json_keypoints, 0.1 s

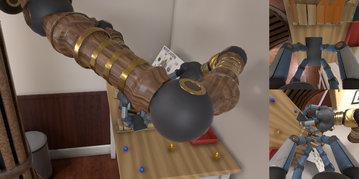R 493 -328 292, -17 75 -64, 59 60 54, 30, tips 0 -25 179, 24 0 179, 0 25 179, -24 0 179. L 411 -238 133, 15 -13 -98, 95 30 11, 65, tips 0 42 177, 42 -4 177, 3 -42 177, -42 3 177. Camera -123 -893 694, 55 71 -44, 80 -60 3
{"right": {"points": [513.8, -417.1, 369.4, 478.7, -342.6, 278.7, 508.0, -312.5, 305.9], "thumb": [0.0, -24.8, 179.1], "index": [24.2, 0.3, 179.1], "middle": [-0.4, 24.8, 179.1], "ring": [-24.2, 0.3, 179.3]}, "left": {"points": [392.1, -222.2, 251.0, 450.8, -225.2, 138.1, 370.3, -250.7, 128.8], "thumb": [0.0, 42.2, 177.5], "index": [41.6, -4.4, 177.0], "middle": [2.9, -42.3, 176.8], "ring": [-42.5, 3.5, 177.3]}}

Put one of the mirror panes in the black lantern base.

{"right": {"points": [513.7, -417.3, 369.6, 478.6, -342.8, 278.8, 507.9, -312.7, 305.9], "index": [24.5, 0.3, 179.1], "middle": [-0.3, 24.7, 179.2], "ring": [-24.7, 0.3, 179.3]}, "left": {"points": [402.4, -209.6, 271.0, 452.9, -223.3, 157.4, 389.7, -253.5, 154.6], "thumb": [0.0, 35.4, 175.6], "index": [30.6, -0.3, 173.2], "middle": [-0.4, -31.6, 173.3], "ring": [-30.9, 0.3, 172.9]}}
